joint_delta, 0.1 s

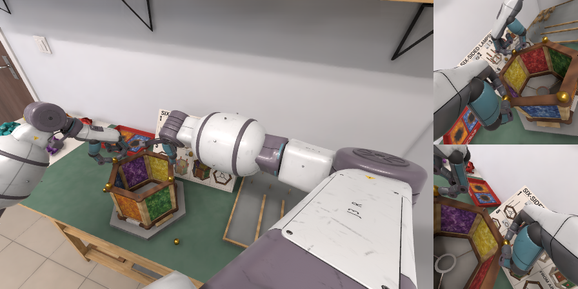R joints 74 44 -88 108 38 -54 54, 667 -63 192, 6 3 -100, 91 40 6, 4, tips 24 40 133, 27 73 134, 9 56 79. L joints 24 18 -10 113 -139 88 158, 608 132 202, 4 -4 -100, -69 72 -5, 4, tips 25 -40 133, 27 -72 135, 9 -55 79. Torso joints 568. Base. Camera 105 -287 723, 78 7 -62, 12 -99 5

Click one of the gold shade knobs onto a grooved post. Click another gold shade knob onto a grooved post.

R498499499497499502500496t503514495i502489495m500500500 L495500498499495491494496t501487494i502513493m500501501 B500500500
